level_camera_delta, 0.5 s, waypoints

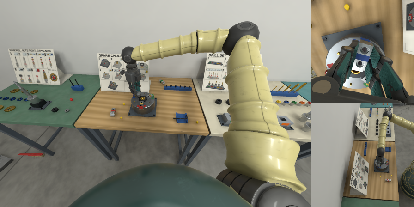R -134 437 563, 0 100 1, 55 0 83, 25. Base. Head -15 45. Camera 1425, 0 71 71, 100 0 0

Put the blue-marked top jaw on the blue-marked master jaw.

R502504500500500500487 B500500500 E505498
